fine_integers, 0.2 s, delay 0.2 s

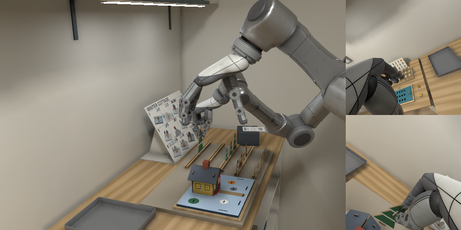R 651 -257 1040, 6 -2 -100, 95 -29 6, 0, tips 17 43 134, 18 58 135, 7 48 72, -11 45 64. L 589 252 1248, 0 0 -100, -100 0 0, 104, tips 9 10 133, 25 -112 135, 6 -113 135, -11 -113 131. Base. Camera 574 996 1465, 14 -95 -27, -99 -13 -3
65066,-25749,103984,24834,18349,524,0,1730,4303,13419,1767,5829,13527,690,4816,7217,-1074,4469,6354,58918,25175,124828,22207,-22206,-28,10370,876,998,13307,2487,-11244,13485,648,-11260,13531,-1133,-11324,13129,0,0,0

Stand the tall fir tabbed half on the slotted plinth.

66371,-15928,107320,24831,18329,703,0,1726,4882,13215,1856,5272,13339,688,4763,7237,-1072,4472,6346,58908,25249,124818,22197,-22200,-7,10370,876,998,13307,2487,-11244,13485,648,-11260,13530,-1133,-11324,13129,7,8,2
